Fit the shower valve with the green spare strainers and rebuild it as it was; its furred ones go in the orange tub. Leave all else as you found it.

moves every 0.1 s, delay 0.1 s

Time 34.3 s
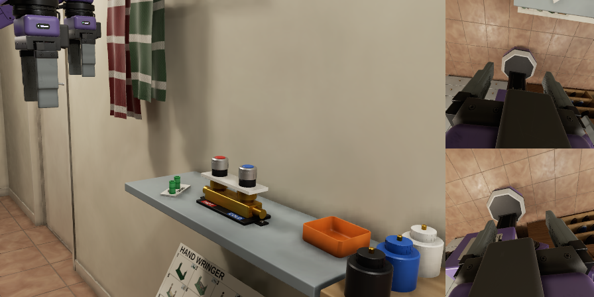C511 R426518422500600500557500417094e413504350 L415511509500600500556500417094e342496498

hold
R500498500 L500498500
R500493500e500493500 L500493500e500493500
R500486500e500486500 L500486500e499485500
R500478500e500478500 L500477500e500478500
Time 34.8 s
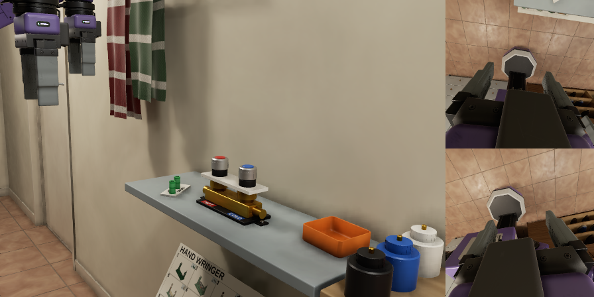C511 R426516422500600500557500417094e412502350 L415509509500600500556500417094e343495498

R499472500e498473501 L499471500e504478499
R499469500e497471502 L500469500e507479498
R500471500e498472501 L500471500e504478499
R500474500e499474500 L500474500e502476499
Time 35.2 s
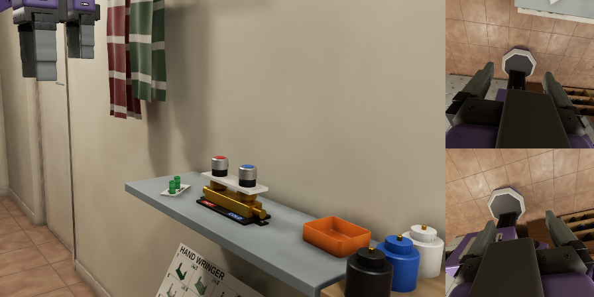C511 R426506422500600500557500418094e412492350 L415498509500600500557500418094e344487497

R500475500e500475500 L500476500e500475500
R499475500e500476500 L500476500e500475500
R499475500e501476500 L500476500e500476500
R500475500e500475500 L500475500e501477500
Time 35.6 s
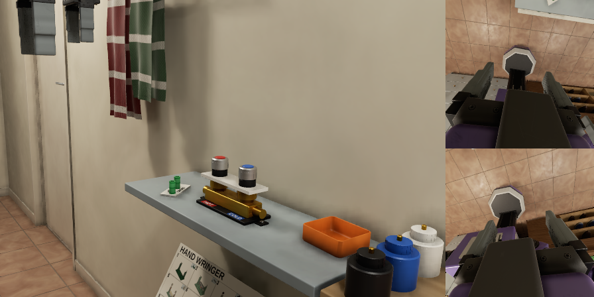C511 R426497422500600500557500418094e412483350 L415489509500600500556500417094e344478497

R500477500e500476500 L500476500e500475500
R500476500e500476500 L500476500e500475500
R500476500e501476500 L500476500e500475500
R500477500e502477499 L500477500e498474501
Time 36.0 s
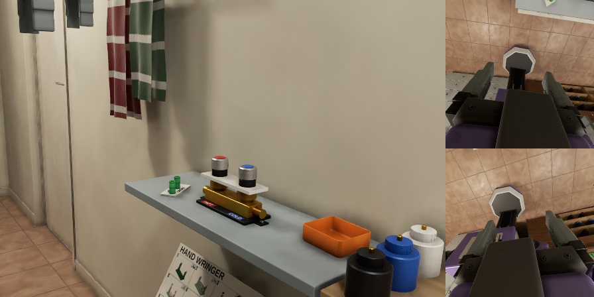C511 R426488422500600500557500418094e412474350 L415481509500600500556500417094e344469497

R500482500e504480498 L500482500e494471502
R500490500 L500489500e494479502
hold
hold
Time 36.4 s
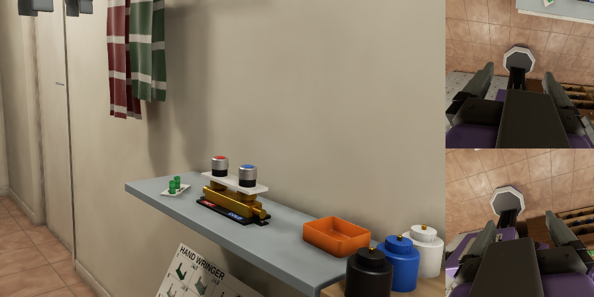C511 R426484422500600500556500417094e413469350 L415476509500600500556500417094e342461498

hold
hold
hold
R500508508 L496509500
R502517516500499500500 L492520500500499500500
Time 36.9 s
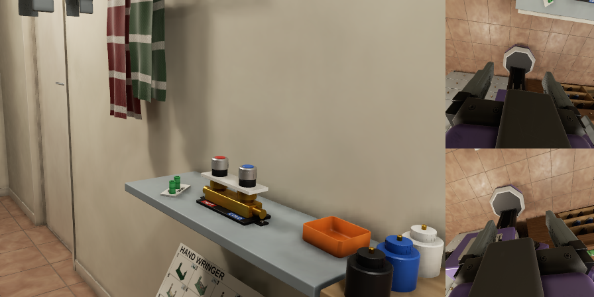C511 R426483422500600500556500417094e413470350 L415476509500600500556500417094e342461498

R503528526 L488533500
R504534532500499500500 L485540500
R504540537500499500500e526515522 L483547500500499500500
R505543540500498500500 L482550499
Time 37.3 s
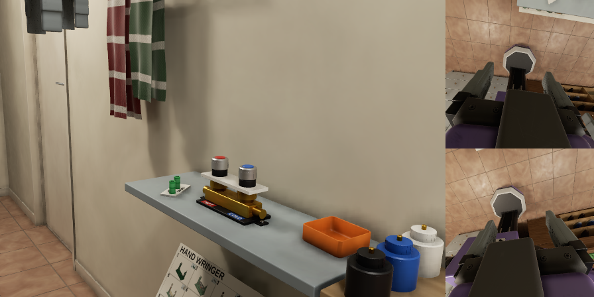C511 R427494431500600500557500418094e420473356 L411488508500600500557500418094e329454501

R505545541 L481552498500498500500
R506545542 L481552498
R505545542501499500500e521516530 L480552499e479496512
R505544541e520517532 L480552499499499500500e483499514
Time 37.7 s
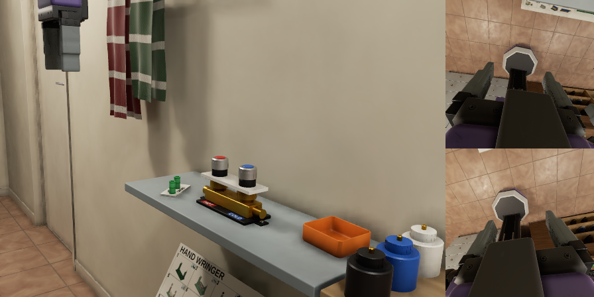C511 R428510446500600499559499419094e428478367 L404507507500600501559500419094e320452503

R505541538501498500500e517517530 L482548499499498500500e487503520
R504536534e513514527 L485542499e491504519
R503528526e509511521 L489531498500499500500e495504515
R502520518501499499500e507509515 L492522498500499500500
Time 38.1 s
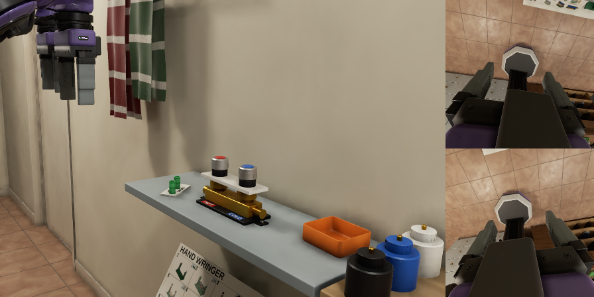C511 R429524459500600499560500420094e433483378 L398523507500600500560500420094e315453510

R502511509 L495512498
hold
hold
hold
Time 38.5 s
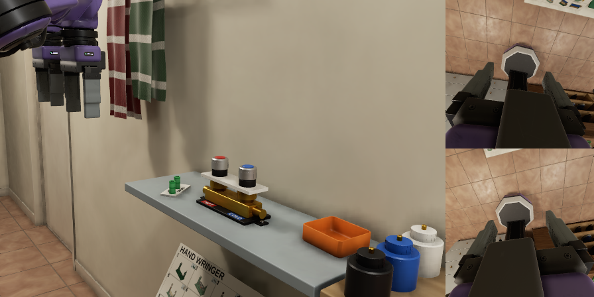C511 R430528463500600500561500421094e434485380 L397528506500600500561500421094e315453510

hold
B501500494
B502500483
R500500500 B504500468
R501500499 B505500456
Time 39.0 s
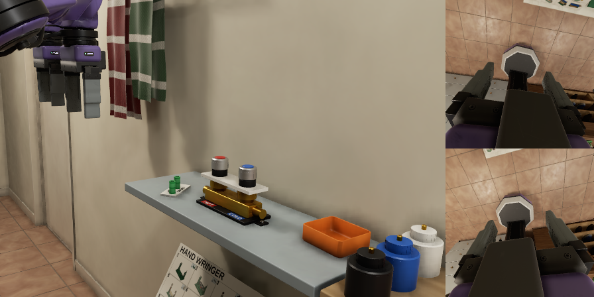C511 R431528460501600500558500419094e432485375 L399528505500600500558500419094e320453511

R501500498 B507500445
R501500498 L501500499 B508500436
L501500499 B509499429
B510499424
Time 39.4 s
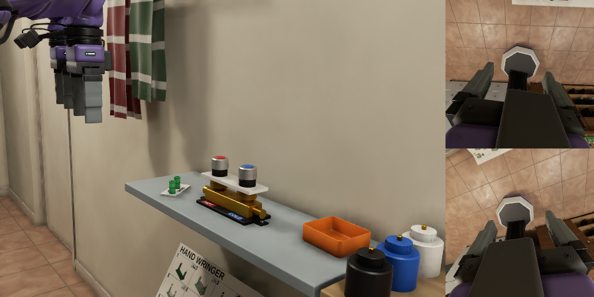C511 R438528442501600500544500410094e425485357 L414528492500600500544500410094e338453511

R500500499 B510499421
B510499419
B510499420
L499499499 B510499424
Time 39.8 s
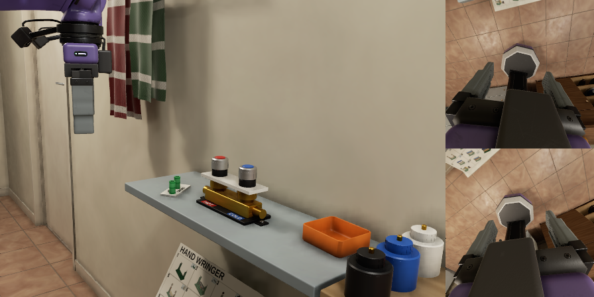C511 R444528416500600500523500403094e411485337 L432528470500600500523500403094e362453506

B509499430
B508499437
L499500501 B507500446
B505500457
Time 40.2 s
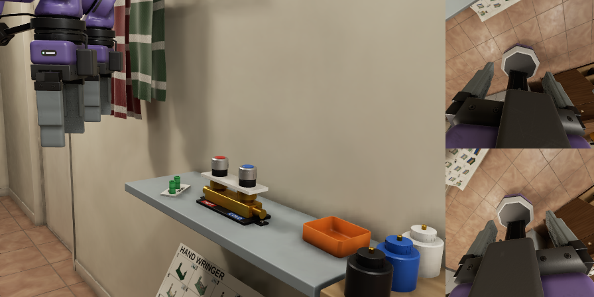C511 R443528394500600500503500400094e396485323 L442528448500600500503500400094e380453499

B504500469
R500499502 L500499502 B502500482
L500499502 B503500494
B510500500
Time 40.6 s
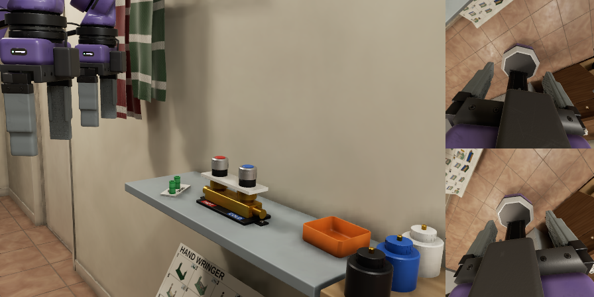C511 R442528385501600500495500400094e391485319 L445528440500600500495500400094e386453496

R500500502 L500500502 B522500501
B536500500
B548500500
B557500500
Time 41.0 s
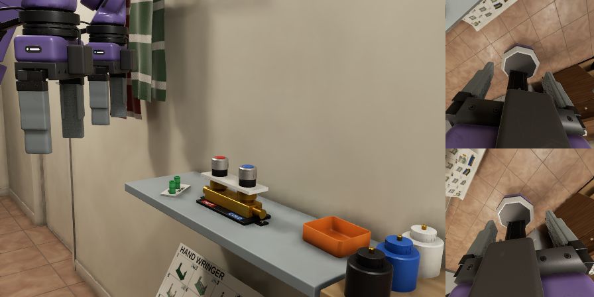C511 R451527385501600500495500400094e405485318 L454527439501600500495500400094e399453494

B563500500
B566500500
B565500500
B562500500
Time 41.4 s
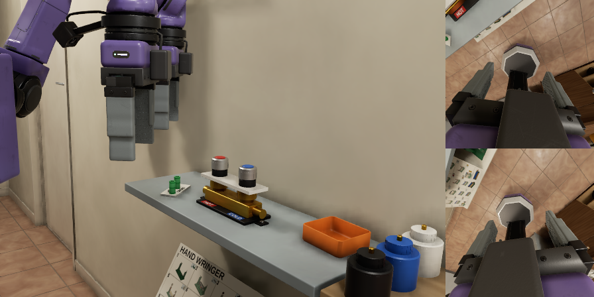C511 R478528382501600500495500400094e431485315 L482528436500600500495500400094e425453492

B556500500
B547500500
R498499500500500500500 B535500500
B522500500
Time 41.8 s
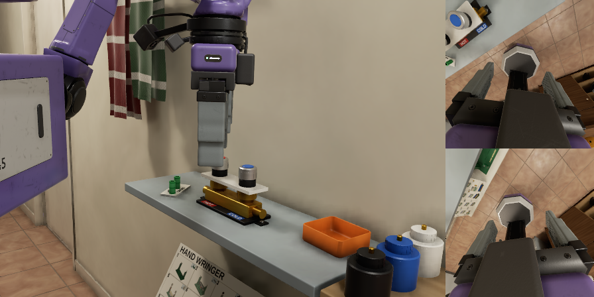C511 R501528379500600500495500400094e451485313 L504528434500600500495500400094e445453490

hold
B503500507
B502500518
B505500533
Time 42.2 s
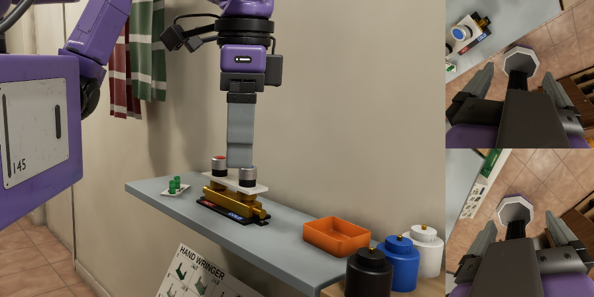C511 R505528380500600500496500400094e456485314 L507528435500600500496500400094e447453490

R503501502 B507500545
L502501502 B510500556
B512501564
L499500502 B513501572
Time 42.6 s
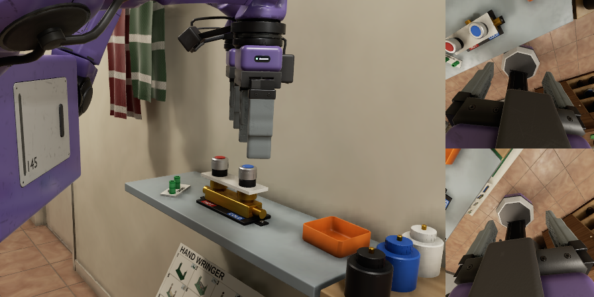C511 R513528395500600500510500400094e475485325 L507528450500600500510500400094e439453497

R499499501 B513501577
R500500502 B514501579
B514501580
B514501579
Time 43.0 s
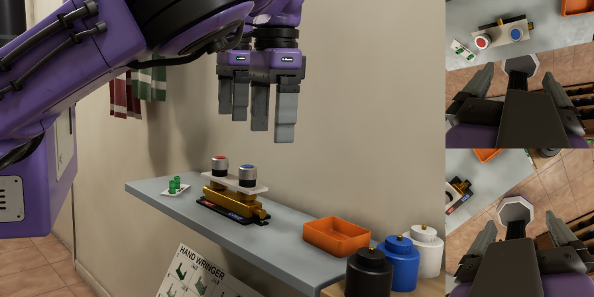C511 R520528422500600500531500405094e500484346 L503528475500600500531500405094e426453506

B513501576
B512501570
B510501562
B509501552
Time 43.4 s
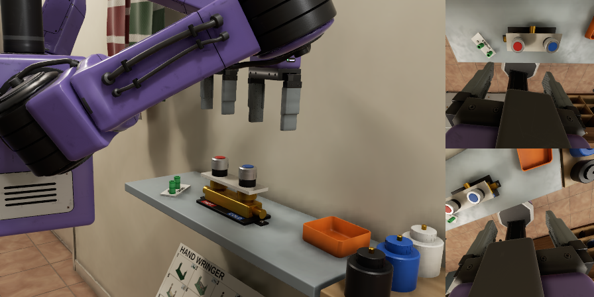C511 R522528450500600500551500414094e518485369 L494528497500600500551500414094e412453510

R500499498 B507500540
L500499498 B505500528
B503500515
R500500497 L501499497
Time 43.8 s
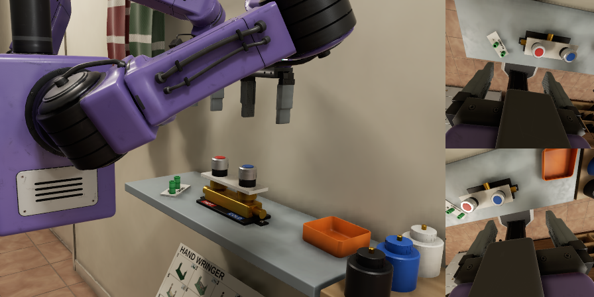C511 R521528463500600500560500420094e524484380 L488528507500600500560500420094e406453511

R500500498
hold
hold
L499500501
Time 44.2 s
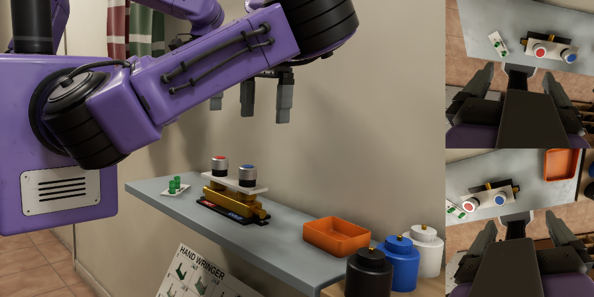C511 R521528462500600500560500420094e524485379 L488528506500600500560500420094e407453511

hold
hold
hold
L504508496500507500462
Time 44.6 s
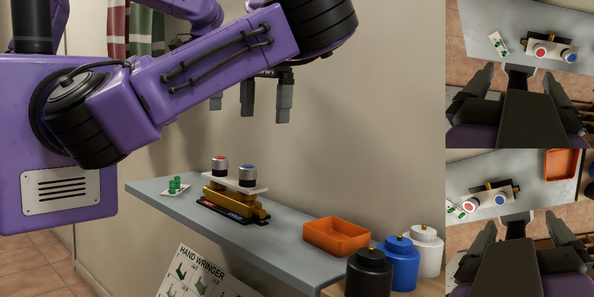C511 R521528463500600500560500420094e524485379 L488528507500600500560500420094e407453511

L508517492500514500500
L513528487500519500500
L516534484500520500500
L518540481500520500500
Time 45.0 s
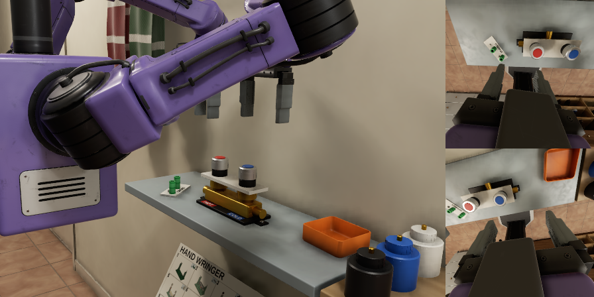C511 R521528463500600500560500420094e524485379 L492536503500600500543500410056e413455513

L518543481500520500500
L516543482500520500500e532518505
L514542486500519499500e528519506
L509537492500513499500e521516506
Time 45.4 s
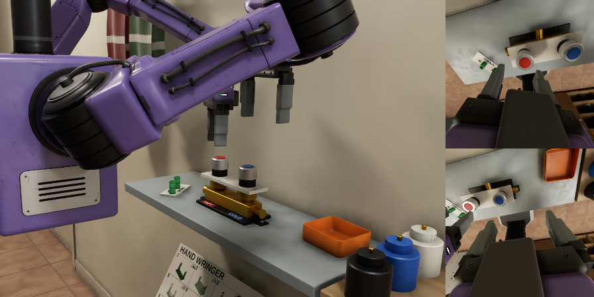C511 R521528463500600500560500420094e524484379 L498551497499600500520500402056e424461515

L503532497
L500522499
L499515500
L500507500
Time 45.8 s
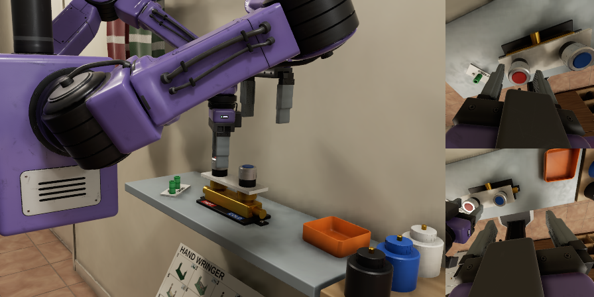C511 R521528463500600500560500420094e524485379 L499561496500600500514500401056e429465515

L500503500
hold
L500500500500500500460
L500499500500500500460
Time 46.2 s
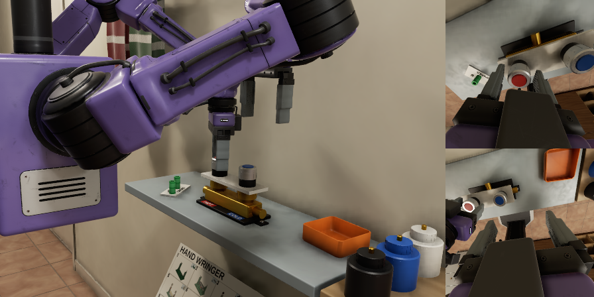C511 R521528463500600500560500420094e524485379 L499562496500600500514500401041e429465515

L500499500500500500460
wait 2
L500496500
L500492500
L500483500
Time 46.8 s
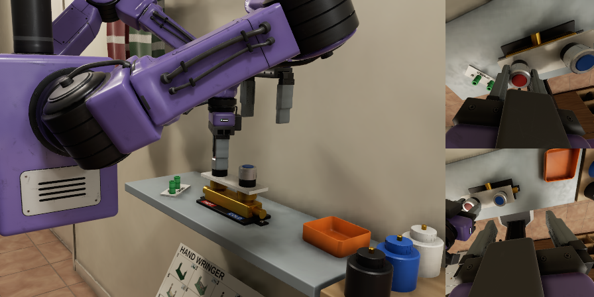C511 R521528463500600500560500420094e524485379 L499562496500600500514500401038e429465515

R499501500500499500462 L499472501500501500500
R496510505500496500500 L494467507500502500500
R494522512500492500500 L488472515500504500500
R493536520500490500500 L480486529500505500500
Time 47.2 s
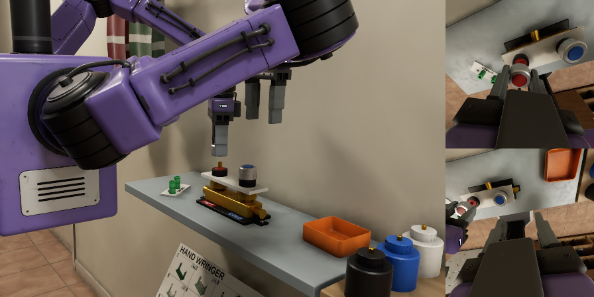C511 R520531464500600500563500423056e525486381 L498551498501600500512500401038e423462516

R491544525500489500500e510523522 L473501539500505501500e470501527
R490546526500489500500e510526524 L468514545500505501500e470507532
R490543524500489500500e509526524 L467521545500505501500
R493534519500489500500 L467524545500505500500
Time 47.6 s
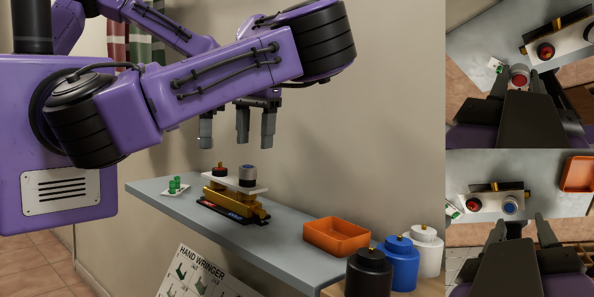C511 R516547473500600500573500432056e528494390 L487554512500600500506500400038e412463526

R494525513501489500500 L468526544501505500500
R496514507 L469527543501505500500
L469528542501505501500e474518525
R500501500500499500500 L469529541500505501500
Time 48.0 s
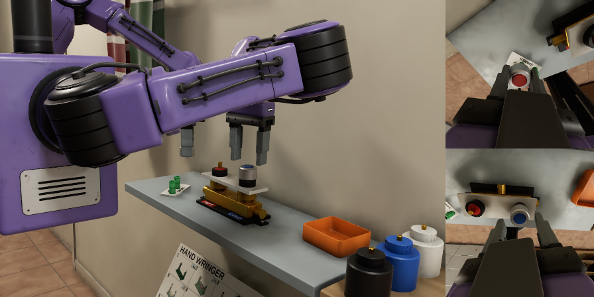C511 R515553476500600500580500440056e529498393 L475564528501600500499500400038e402468535

L470530541500505500500
L472531538500506500500
L476531533501505500500
L484531522501505501500
